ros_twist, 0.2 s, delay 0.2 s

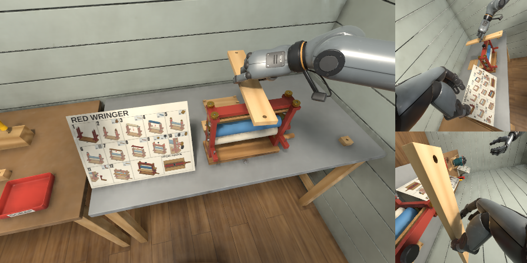R 591 -147 411, 67 12 -73, -7 99 10, 32, tips 16 14 124, 26 79 125, 6 45 64, -14 43 57. L 376 351 567, 1 0 -100, -82 57 -1, 37, tips 17 -20 124, 26 -74 125, 6 -74 125, -13 -40 67. Base. Head 0 50. Camera 127 0 732, 64 0 -77, 0 -100 0

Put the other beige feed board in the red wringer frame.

right_twist: {linear: {x: 0.054, y: -0.005, z: -0.008}, angular: {x: 0.03, y: -0.02, z: -0.65}}
right_gripper: {position: 0.016}
right_thumb: {thumb_x: 0.000, thumb_y: 0.000, thumb_z: 0.000}
right_index: {index_x: 0.000, index_y: 0.000, index_z: 0.000}
right_middle: {middle_x: 0.000, middle_y: 0.000, middle_z: 0.000}
right_ring: {ring_x: 0.000, ring_y: 0.000, ring_z: 0.000}
left_twist: {linear: {x: 0.000, y: 0.000, z: 0.000}, angular: {x: 0.00, y: 0.00, z: 0.00}}
left_gripper: {position: 0.037}
left_thumb: {thumb_x: 0.000, thumb_y: 0.000, thumb_z: 0.000}
left_index: {index_x: 0.000, index_y: 0.000, index_z: 0.000}
left_middle: {middle_x: 0.000, middle_y: 0.000, middle_z: 0.000}
left_ring: {ring_x: 0.000, ring_y: 0.000, ring_z: 0.000}
cmd_vel: {linear: {x: 0.000, y: 0.000}, angular: {z: 0.00}}
head: {pan: 0.00, tilt: 0.00}
